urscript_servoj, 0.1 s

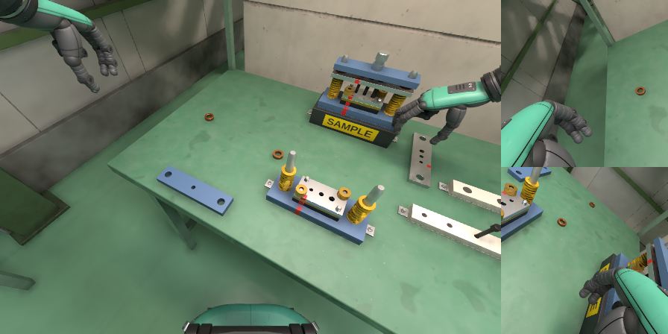R joints 107 75 -106 80 127 -65 -65, 514 -401 119, 0 0 -100, 49 87 0, 65, tips 15 7 125, 24 87 125, 6 87 125, -10 41 66, -21 39 59. L joints 92 70 -64 112 -108 82 -140, 520 287 261, 0 0 -100, -100 0 0, 45, tips 15 -16 124, 24 -77 125, 6 -77 126, -10 -40 66, -21 -40 59. Torso joints 241. Base. Head 0 44. Camera 135 0 466, 62 0 -78, 0 -100 0
servoj([1.8693, 1.3107, -1.8543, 1.4001, 2.2145, -1.1371, -1.1419]) # right
rq_move(82) # right
set_thumb([0.015, 0.007, 0.125]) # right
set_index([0.024, 0.087, 0.125]) # right
set_middle([0.006, 0.087, 0.125]) # right
set_ring([-0.010, 0.041, 0.066]) # right
set_little([-0.021, 0.039, 0.059]) # right
servoj([1.6038, 1.2292, -1.1145, 1.9564, -1.8782, 1.4311, -2.4471]) # left
rq_move(134) # left
set_thumb([0.015, -0.016, 0.124]) # left
set_index([0.024, -0.077, 0.125]) # left
set_middle([0.006, -0.077, 0.126]) # left
set_ring([-0.010, -0.040, 0.066]) # left
set_little([-0.021, -0.040, 0.059]) # left
set_torso([0.241])
set_base([0.000, 0.000, 0.0000])
set_head([0.0012, 0.7712])

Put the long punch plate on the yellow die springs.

servoj([1.8627, 1.3079, -1.8531, 1.3859, 2.2206, -1.1391, -1.1555]) # right
set_thumb([0.015, 0.006, 0.125]) # right
set_index([0.024, 0.086, 0.125]) # right
set_ring([-0.010, 0.040, 0.066]) # right
set_little([-0.021, 0.040, 0.059]) # right
rq_move(135) # left
set_base([0.000, 0.000, 0.0004])
